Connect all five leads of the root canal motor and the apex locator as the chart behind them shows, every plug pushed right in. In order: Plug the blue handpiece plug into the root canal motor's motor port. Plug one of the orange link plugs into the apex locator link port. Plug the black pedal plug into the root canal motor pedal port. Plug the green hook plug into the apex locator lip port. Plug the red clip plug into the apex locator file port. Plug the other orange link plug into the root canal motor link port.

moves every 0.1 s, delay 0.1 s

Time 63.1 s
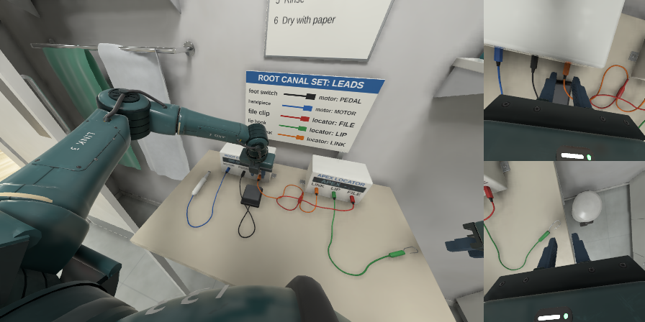C539 R623601293510595529594500466029e627541202 L512610365512595529594499466030e438535333

L471476469
L469479468499499500500
L472482470
L479486477e477490490
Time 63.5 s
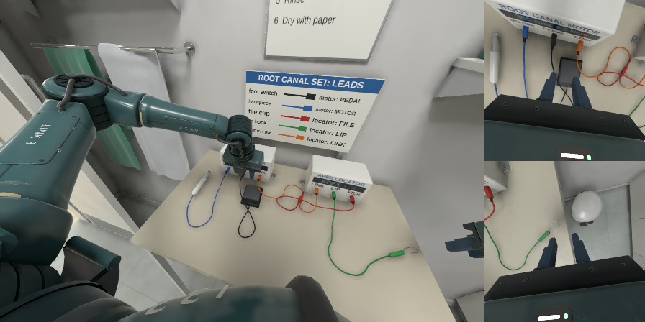C539 R624601293510595529594500466029e628541202 L500599352512595529594499467030e423528329

L487491486
L494496493
hold
hold
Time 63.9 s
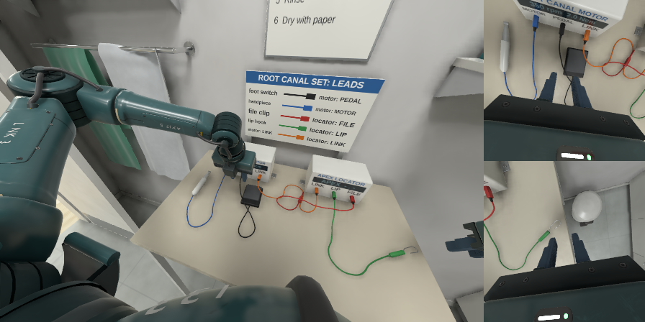C539 R623601293510595529594500466029e628541202 L495596346511595529594499467030e416526326

hold
hold
hold
hold
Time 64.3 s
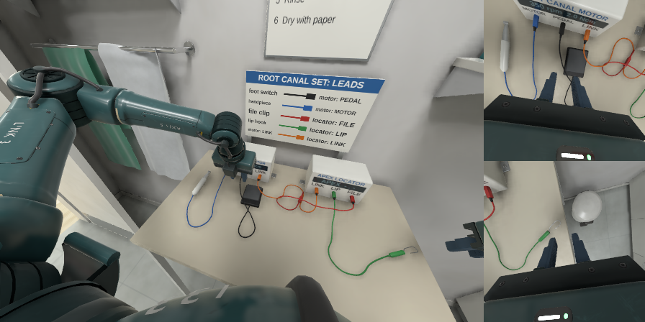C539 R623601293511595529594500466029e628541202 L495596346511595529594499467030e416525326

hold
hold
hold
hold
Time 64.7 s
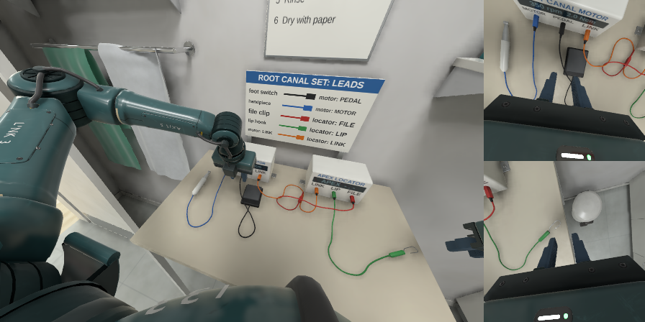C539 R623601293511595529594500466029e628541202 L495596346511595529594499467030e416525326

done
